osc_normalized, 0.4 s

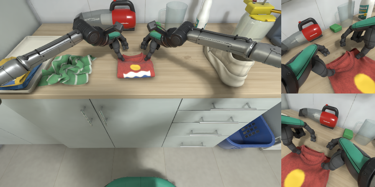R 667 -21 910, 6 46 -89, 98 13 13, 61, tips 15 9 125, 24 85 125, 7 85 125, -10 41 66, -21 39 60. L 665 80 910, 8 -35 -93, -99 11 -13, 61, tips 15 -9 125, 24 -85 126, 6 -85 126, -10 -40 66, -21 -39 59. Base. Head 0 46. Camera 130 0 1295, 61 0 -80, 0 -100 0

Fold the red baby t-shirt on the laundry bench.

[0.002, -0.001, 0.003, 0.000, 0.000, 0.000, -0.26, -0.006, -0.006, -0.006, 0.000, 0.000, 0.000, 0.000, 0.000, 0.000, 0.000, 0.000, 0.000, 0.000, 0.000, 0.000, 0.006, -0.006, -0.006, 0.000, 0.000, 0.000, -0.27, 0.000, 0.000, 0.000, 0.000, 0.000, 0.000, 0.000, 0.000, 0.000, 0.000, 0.000, 0.000, 0.000, 0.000, 0.000, 0.000, 0.000, 0.000, 0.000, 0.000]
